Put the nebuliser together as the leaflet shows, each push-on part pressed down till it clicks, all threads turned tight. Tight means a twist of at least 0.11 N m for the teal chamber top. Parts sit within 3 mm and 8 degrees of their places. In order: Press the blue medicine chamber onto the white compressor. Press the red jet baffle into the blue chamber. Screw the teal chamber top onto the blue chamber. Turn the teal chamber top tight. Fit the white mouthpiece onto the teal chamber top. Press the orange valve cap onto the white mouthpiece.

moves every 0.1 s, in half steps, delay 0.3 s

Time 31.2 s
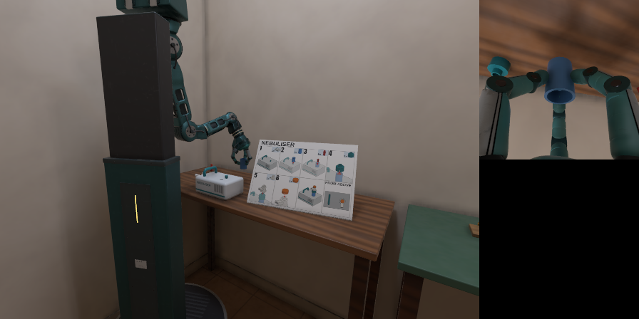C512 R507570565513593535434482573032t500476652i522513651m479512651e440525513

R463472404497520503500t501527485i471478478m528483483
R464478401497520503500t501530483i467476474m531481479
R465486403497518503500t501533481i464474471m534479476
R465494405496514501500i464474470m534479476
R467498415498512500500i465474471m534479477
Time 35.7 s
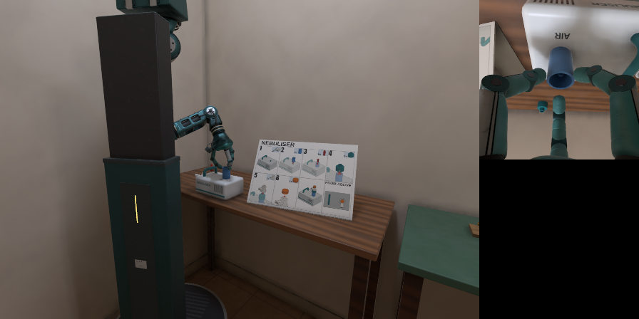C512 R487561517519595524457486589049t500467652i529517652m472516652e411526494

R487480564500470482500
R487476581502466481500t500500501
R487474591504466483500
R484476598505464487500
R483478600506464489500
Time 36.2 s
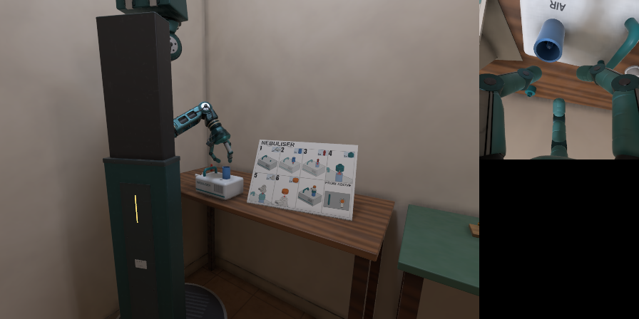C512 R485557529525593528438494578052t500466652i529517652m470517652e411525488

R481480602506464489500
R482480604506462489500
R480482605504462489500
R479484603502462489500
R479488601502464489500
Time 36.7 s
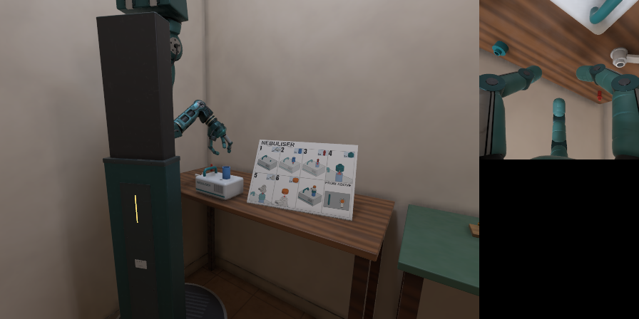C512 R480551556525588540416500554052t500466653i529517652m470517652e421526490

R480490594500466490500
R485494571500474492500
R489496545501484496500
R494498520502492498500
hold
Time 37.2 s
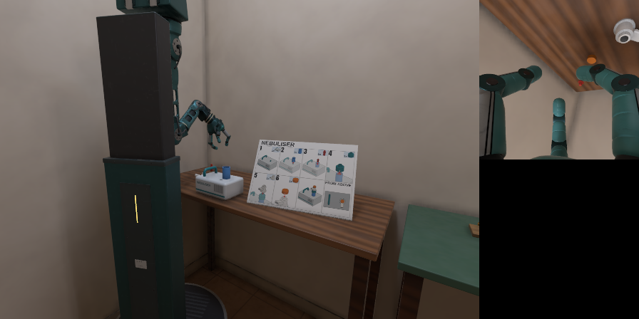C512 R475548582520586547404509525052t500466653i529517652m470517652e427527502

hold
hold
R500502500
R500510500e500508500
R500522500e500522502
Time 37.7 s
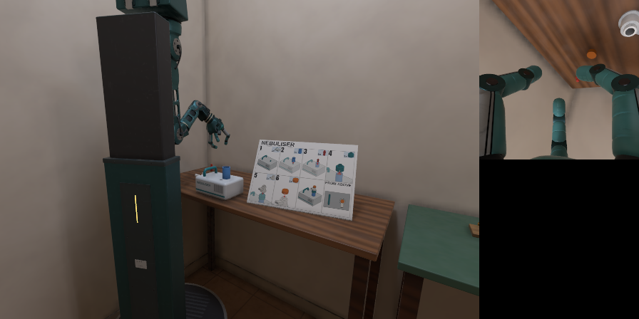C512 R474547583520586548403510523052t500466653i529517652m470517652e428527503

R500538500e500536502
R500550500e500544498
R500556500e499546496
R500552500e500544498
R500544500e500542502
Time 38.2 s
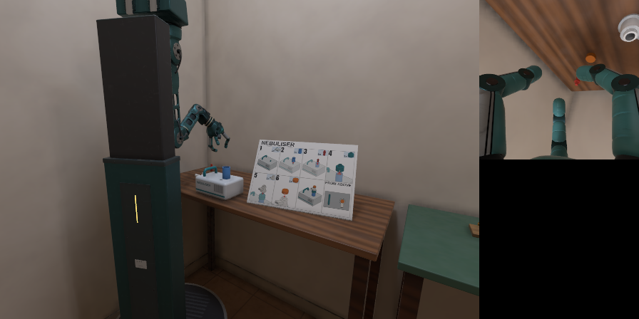C512 R474555583520586548403510523052t500466653i529517652m470517652e427534503

R500540500e500542502
R500540500e500542502
R500542500e500542502
R500536500e501542504
R500522500e502536508
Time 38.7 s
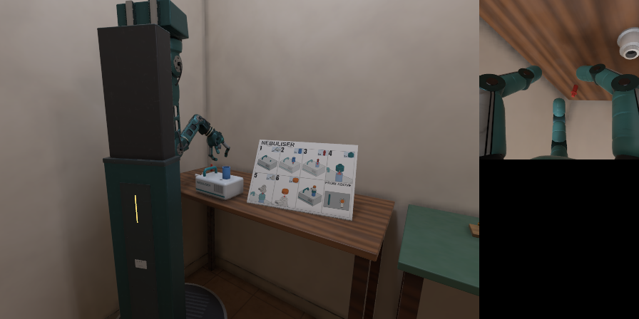C512 R474567584520586548403510523052t500466653i529517652m470517652e427545502

R500508500
hold
hold
hold
hold
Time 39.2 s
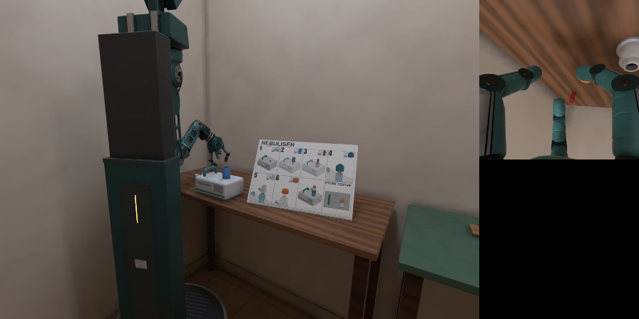C512 R474572584520586548403510523052t500466653i529517652m470517652e428552503

R496502511496494499500
R493504524493488497500
R485508544492478493500
R480512560494470491500
R478514568497466486500
R476514571499466484500
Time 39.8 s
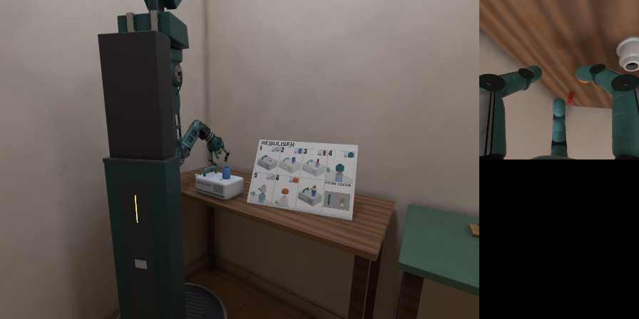C512 R473573587518587546402512517052t500466653i529517652m470517652e428552506

R475514573500464482500
R473512575501464484500
R474514579495464485500
R474514586491464486500
R472514588485466489500
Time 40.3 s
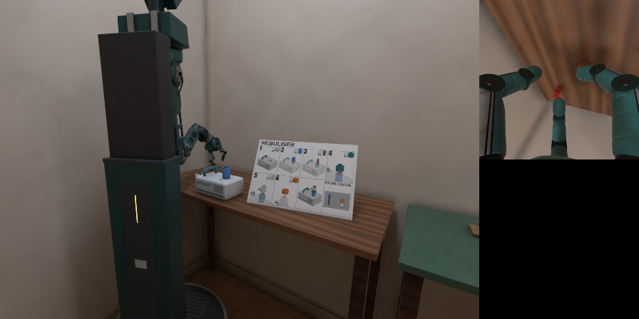C512 R467576605516586548404525486052t500466653i529517652m470517652e429551514

R472514586478468494500
R473512582475472497500
R475512573473476500500
R483508553480484500500
R491504533486490501500
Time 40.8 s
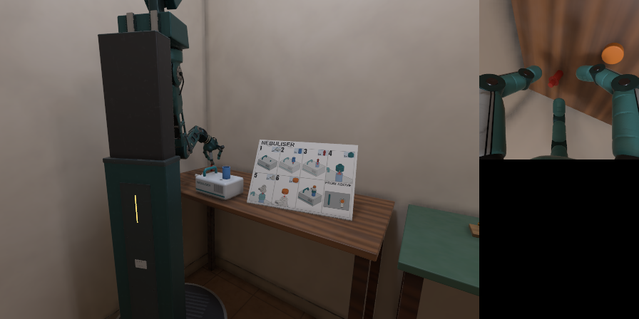C512 R460580627510591540416529454052t500466653i529517652m470517652e431545535

R495502513
R499498504498498500500
hold
R500498500
Rt500504500i498499501m501499501
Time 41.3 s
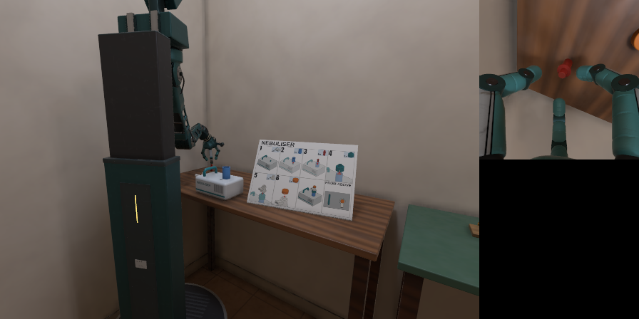C512 R457582637506596527422521442052t500466653i529517652m470517652e432539546

R500502500496500501500t500506500i497498501m503498501
R500504502488500503500t500506499i496498500m504498500
R501508506478500505500t500505500i495497500m505497500
R502512508473500506500i495497500m505497500
R502520508471500506500t500503499i496498499m504498499
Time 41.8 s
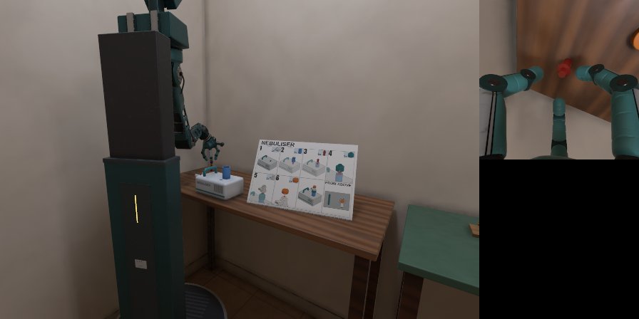C512 R456582637505597525422520441046t500471653i527516653m472516653e432538548

R501526506473500506500t500512495i485491493m515491493
R503526503482500504500t500501500i499500500m501499500
R502522502492500502500t500496502
hold
R500504498
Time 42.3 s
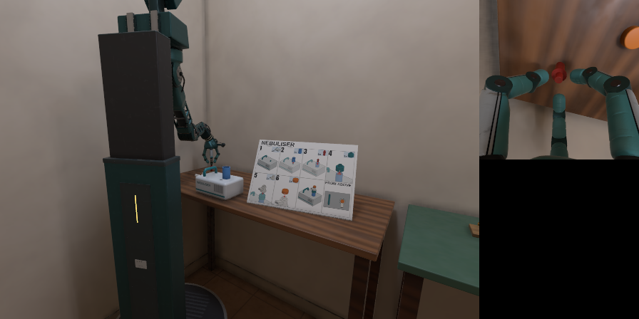C512 R457587638500600502421501439021t500481650i516509649m484509649e434527561

hold
hold
Rt500503500i498499500m502499500
Rt500506500i496498500m504498500
Ri496498500
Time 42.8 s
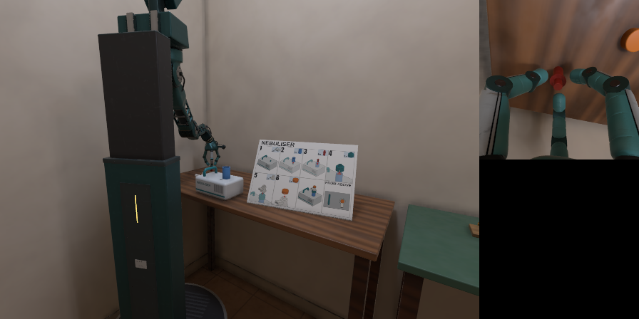C512 R457590638500600500421500439034t500474653i522512652m478512652e435526562

Rt500506500i496497500m504498500
Rt500506500i496497500m504498500
Rt500506500i496497500m504498500
Rt500506500i495497500m504498500
Rt500506500i495497500m504497500
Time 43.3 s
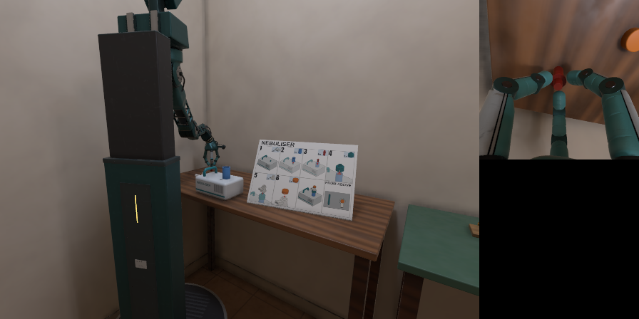C512 R457590638500600500421500438018t500484653i516509653m484509652e435526562

Rt500506500i495497500m504497500
Rt500501500i495497500m501500500
Rt500507496i492496495m508495495
Rt500519488i479488484m523487484
R500500500t500525484i472484477m530483477
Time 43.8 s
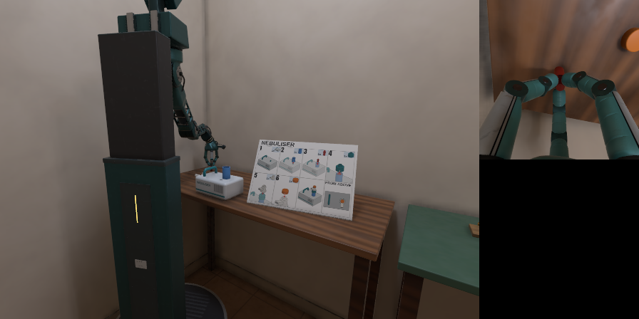C512 R457590638500600500421500438009t500489654i511506654m487508653e435526562

R500490502t500523485
R500482498500502500500i474485479
R505480485500508500500
R511484467500514500500
R522482440500522500500
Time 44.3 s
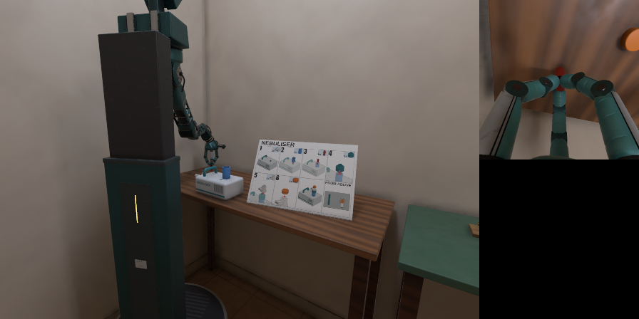C512 R457588638500600500421500439005t500492652i509505651m488507652e435527562

R529480418498526500500t500524484i472484478m531482476
R533478405498528500500t500527482i469483474m534480472
R534478401498528500500t500529479i466481469m536479467
R531480399498528500500t500530478i465480467m538478465
R530482401498526498500
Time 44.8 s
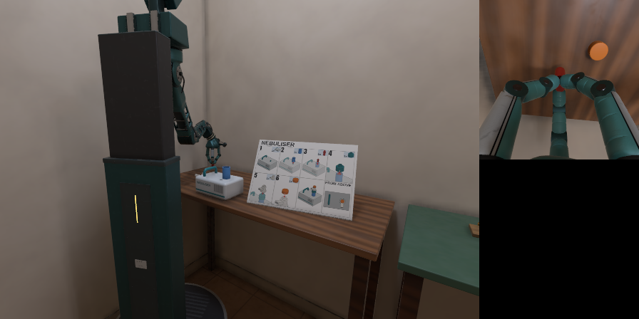C512 R463583622500600501411500455005t500492652i509505651m488507652e435537549

R529484406498526498500
R526486412498524500500
R520490432498518500500
R513496456498510500500
R506498480
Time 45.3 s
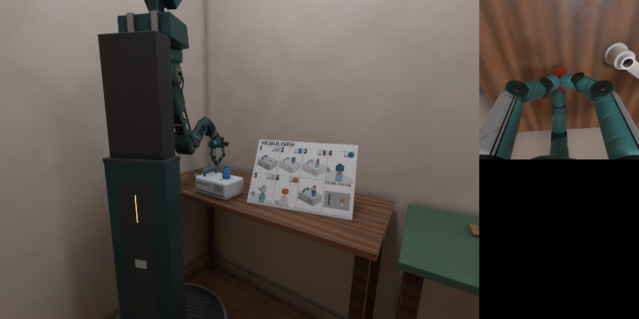C512 R470578597500600501403500478004t500492652i508505651m488507652e436545533

R501500496498502500500t499525483i470484475m533480472
Rt499521486i474486480m529483477
Ri474486480m529482477
R500498500t499521486i474486480
R500490500t499521486i474486480e500492500
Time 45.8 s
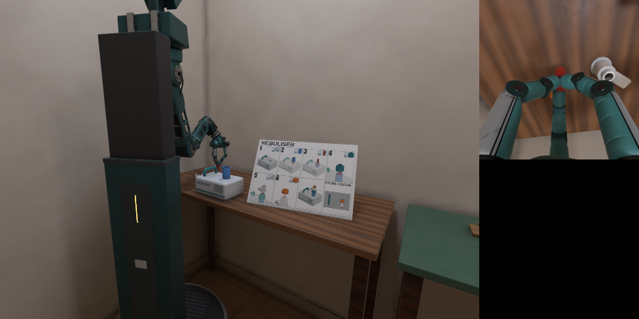C512 R472577591500600500402500483005t500492652i509505651m488507652e436547530

R500476500t499521486i474487480e500478500
R500462500t499521486i474487480m529482477e500464500
R500450500t499521486i473487480m529482477e500456502
R500446500t499521486i473487480m529482477e501454504
R500450500t499521486i473487480m529482477e500456502
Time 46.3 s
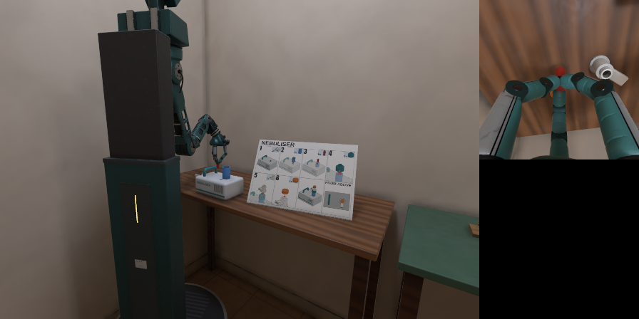C512 R472571591500600500402500483005t500492652i509505651m488507652e436542530

R500458500t499521486i473487480m529482477e500458500
R500460500t499521486i473487480m529482477e500458498
R500460500t499521486i473487480m529482477e500458498
R500458500t499521486i473487480m529482477e500458498
R500464500t499521486i473487480m529482477e500458498
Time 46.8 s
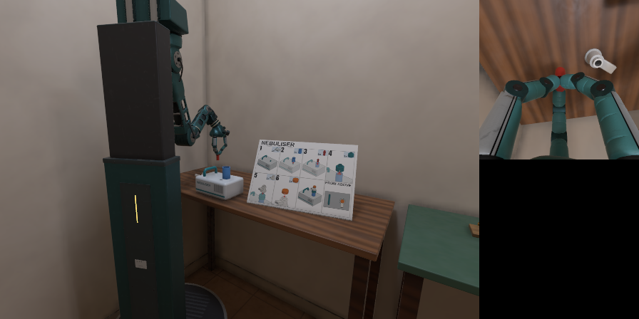C512 R472560591500600500402500483005t500492652i509505651m488507652e436531531

R500474500t499521487i473487480m530482477e499464494
Rt499521487i473487480m530482477
Rt499521486i473488480
Rt499521486i473488480
Rt499521486i473488480
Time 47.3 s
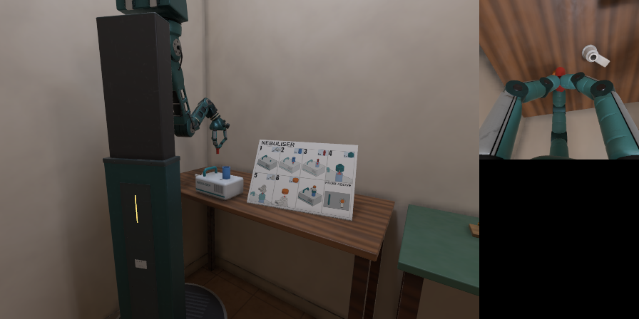C512 R472552591500600500402500482005t500492652i509505651m488507652e436521530

Rt499521486i473488480
R501498496t499521486i473488480
R504498483500504500500t499521486i473488480
R508498461500508500500t499521486i473488480
R514498433500514500500t499521486i473488480m530482476
R519496410500520500500t499521486i473488480m530482476
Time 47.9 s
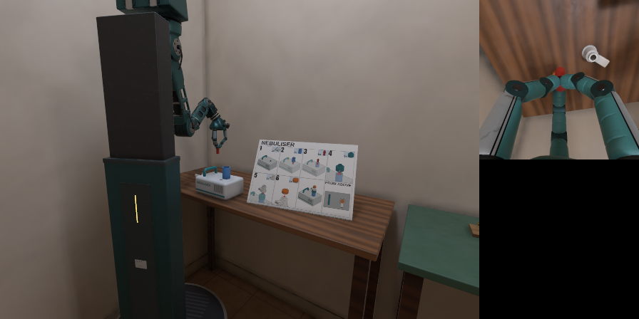C512 R472552588500600500401500484005t500492652i509505651m488507652e436522529

R523492397500524500500t499522486i472488479m531481475
R524490393500524500500t499525483i469486475m534480471
R524492393498524500500t499528481i466484471m537478466
R524494393498526500500t499529479i464483468m538477463
R526494392498526498500t499529479i464483468m538477463
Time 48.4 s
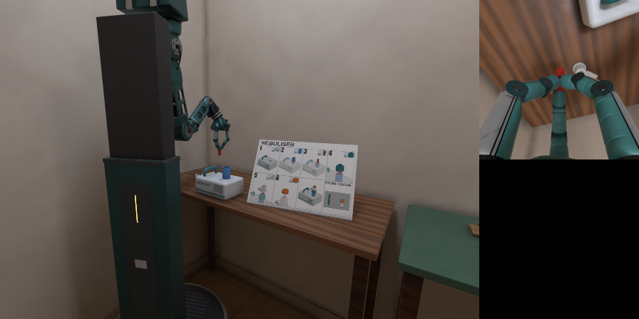C512 R477551567500600501400500501005t500492652i509505651m488507652e434526515

R524496393498526498500t499529479i464483468m538477463
R522500393498526500500t499529479i464483468m538477463
R522504393498526500500t499529479i464483468m538477463
R521506397498526498500t499529479i464483468m538477463
R517508408498524498500t499529479i464483468m538477463
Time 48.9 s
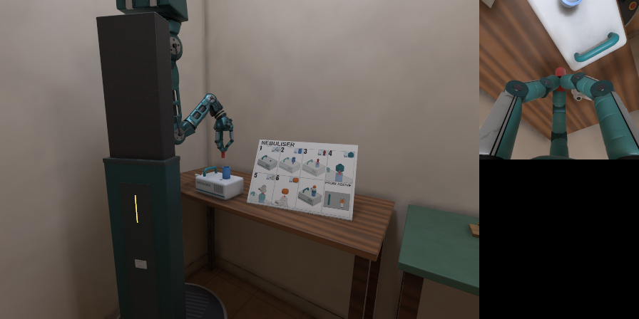C512 R483550538500600501403500524004t500493651i508505651m488507652e428527502

R512508432498518498500t498529479i464483468m538477463
R508508459498510500500t498529479i464483468m538477463
R504504483t498528479i465484469m538477464
Rt498523484i470487477m533480472
R500500500500500498500t498520487i473489481m530482476
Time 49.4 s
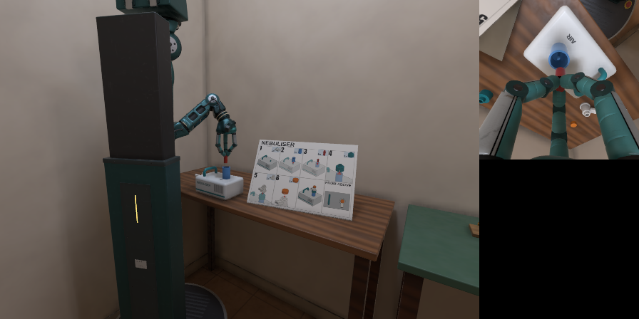C512 R486551518500600500409500541004t500493651i508505651m488507652e421527498

Rt498520487i473489481m531481474
R500500500t498520487i473489481
Rt498520487i473489481m531481474
R502506498504500499500t498521487i473489481m531481474
R503512495508500498500t498520487i473490481m531481474
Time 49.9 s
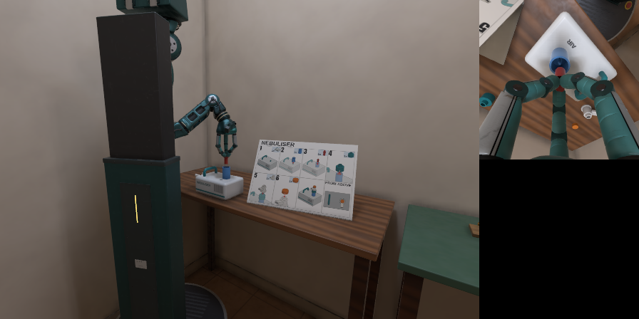C512 R487551517500600500409500542005t500492652i509505651m488507652e420527497

R501524494t498520487i473490481m531481474
R501532496504500499500t498520487i473490481m531481474
R500530498t498520487i473490481m531481474
R500524500t498520488i473490482m531481474
R500524500t498520488i473490482m531481474
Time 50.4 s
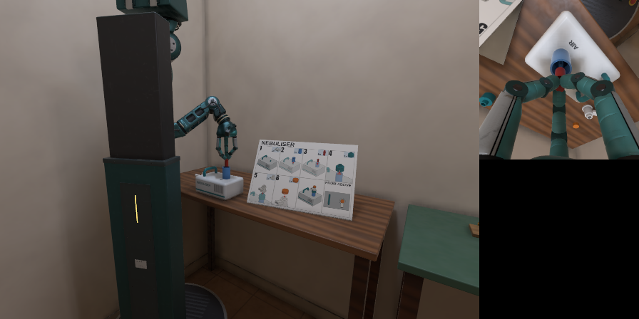C512 R487556516501600504409499542005t500492652i509505651m488507652e416527496

R500526500t498521487i473490482m531481474
R500526500t498521487i473490482m531481474
R500520500t498521487i473490482m531481474
Rt498521487i473490482m531481474
R500502500t498521487i473490482m532481474
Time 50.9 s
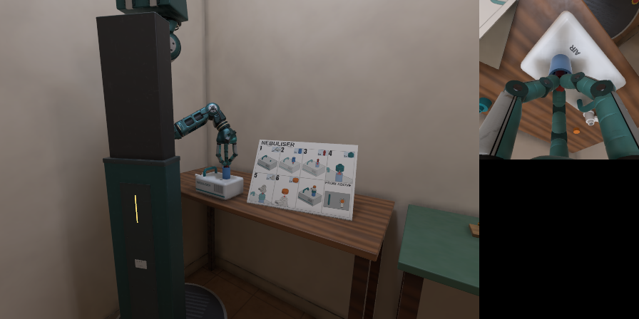C512 R487563516501600504409499542005t500492652i509505651m488507652e414526495

R500502500t498521486i472489480m533480472
Rt498521487i473490482m532481473
Rt499514492i482493489m522486484
R500500500t500503498i495498498m506496497
Rt500499500i501500500m499500500
R502498500t500499500i501501500
R502494500t500498500i501501500m499501500
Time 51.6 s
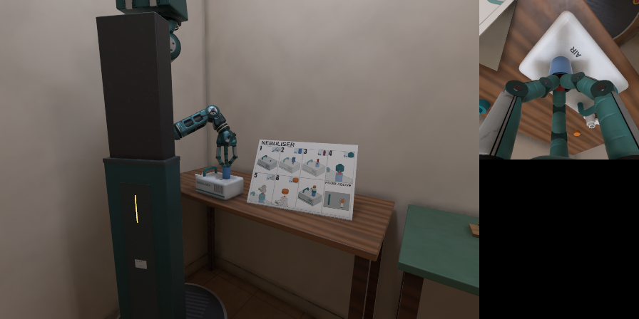C512 R487564516501600504409499542006t500491652i509505652m487507652e413526495

R502484500t500497500i502501500m499501500
R502474502502500498500t500491500i506503500m495503499
R500472502504502491500t500486500i511507500m490506499
R504468507507502484500t500483500i515508500m486508500
R516452517509502477500t500483501i516509501m484509501
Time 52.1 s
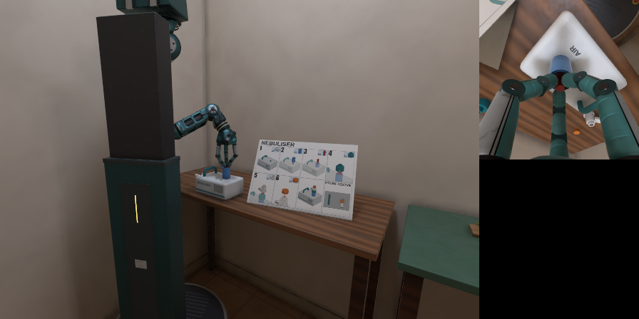C512 R487561516502600505409500542014t500486652i513507652m484509652e414526495

R533436530511502475500t500485500i514508500m486508500
R551430544512502481500t500490500i509505500m492504500
R560432552510502492500m498501500
R568436559508500498500
R571440562507500503500
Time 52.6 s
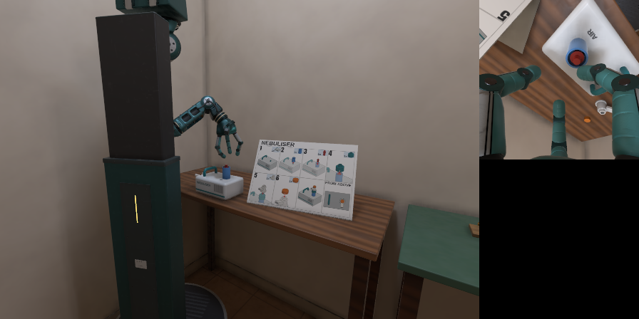C512 R494547522520597513411512544062t500461652i533519652m465520652e417527496

R571442564506500507500
R571444562502500510500
R573446564500502510500
R576450565500502510500
R576454567501500512500
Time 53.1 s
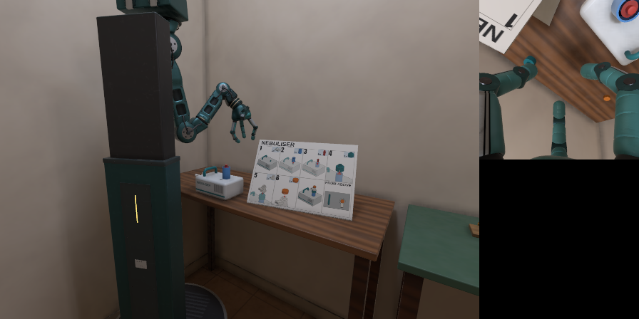C512 R512531538517597518411507545064t500460652i535520652m465520652e447524513

R578456567499500513500
R578460567499502513500
R580466567499502513500
R578476567498502511500
R572484560500504508500
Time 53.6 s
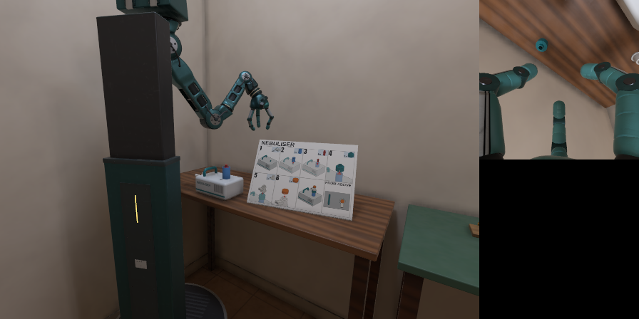C512 R532520556505598517411497546064t500460652i535520652m465520652e473508530

R552494544
R532500526502502500500
R515504511
hold
R500502498502500500500
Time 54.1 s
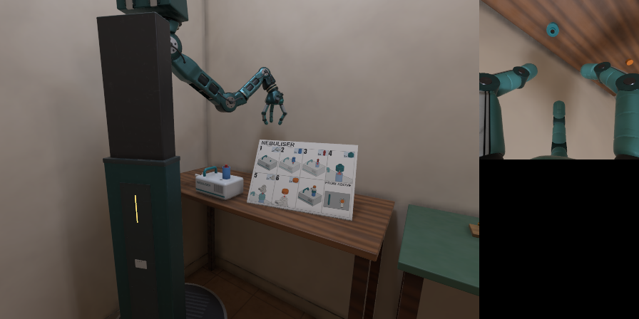C512 R548516569498599516413491548064t500460652i535520652m465520652e486492538

hold
hold
hold
R498506500
R498514500e500516500
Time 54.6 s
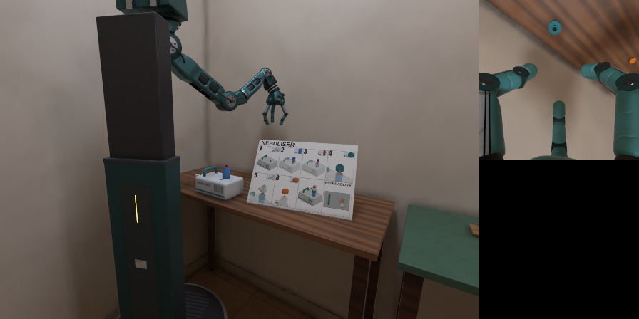C512 R548516569498599517413491548064t500460652i535520652m465520652e486492538

R500524500e500526502
R500534500e500536502
R500542500e500540500
R500552500e498546498
R500552500e498546498
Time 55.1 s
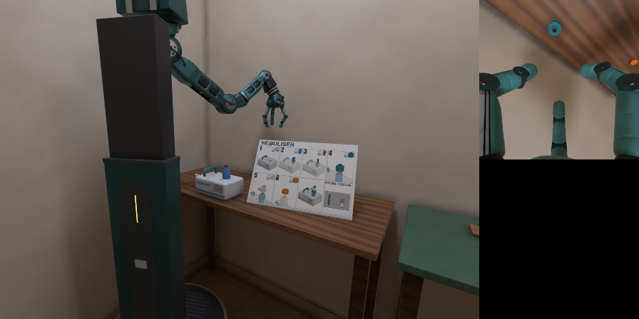C512 R548521569499599517413491548064t500460652i535520652m465520652e486496538

R500546500e498544500
R500542500e500544500
R500542500e500544502
R500544500e500544500
R500544500e498542500
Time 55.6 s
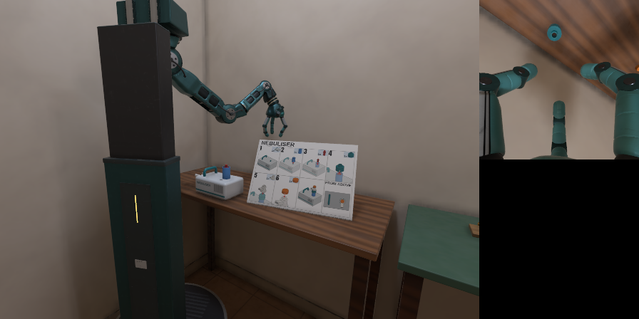C512 R548535569499599517413491548064t500460652i535520652m465520652e485508538

R500538500e500540500
R498540500e500542502
R500542500e500544500
R500544500e500544500
R500542500e500544500
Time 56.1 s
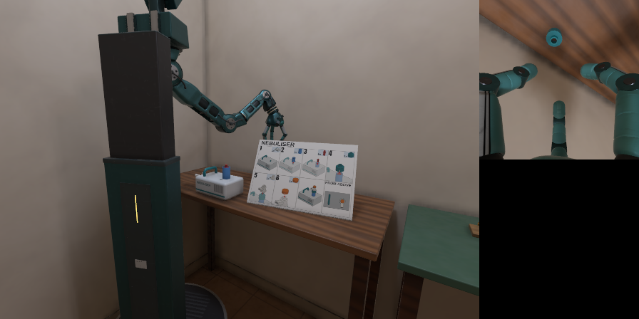C512 R548545569499599517413491548064t500460652i535520652m465520652e485520538

R500544500e500544500
R500544500e498544500
R500542500e500542500
R498540500e500542500
R498540500e500542500
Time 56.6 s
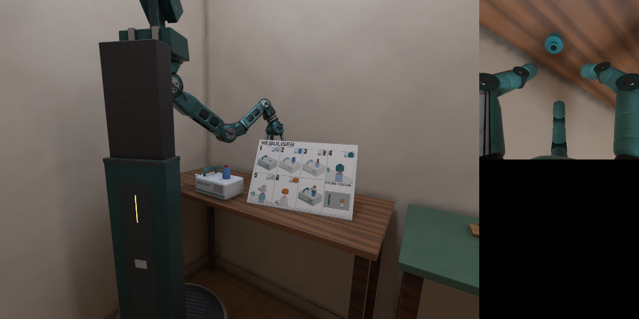C512 R548557569499599517413491548064t500460652i535520652m465520652e485531538

R500542500e500542500
R500544500e500542500
R500542500e500542500
R500540500e500542500
R500540500e500542500
